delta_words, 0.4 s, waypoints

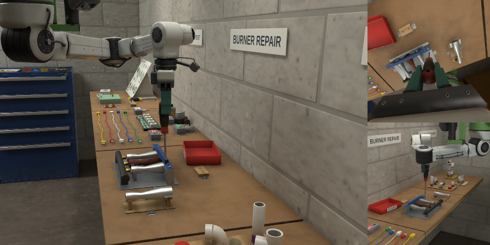R -52 230 1132, 0 100 0, 1 0 -100, 31. Base. Camera 481, 0 23 97, 100 -1 0

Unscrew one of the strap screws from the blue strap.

R right 13 down 11 away 5 close 31 B500500500
